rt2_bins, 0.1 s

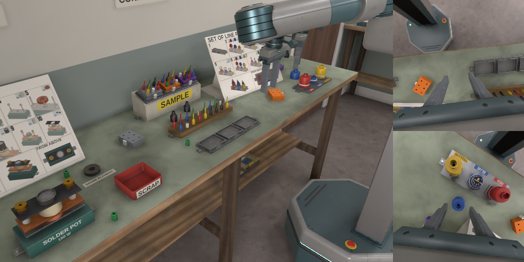R 493 -146 77, 0 0 -100, -37 93 0, 68. L 369 317 129, 0 0 -100, -4 100 0, 62. Base. Camera -267 1393 651, 60 -62 -52, -72 -70 0

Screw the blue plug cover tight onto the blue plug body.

0 128 128 122 128 128 128 120 128 128 128 128 128 128 132 128 128 128
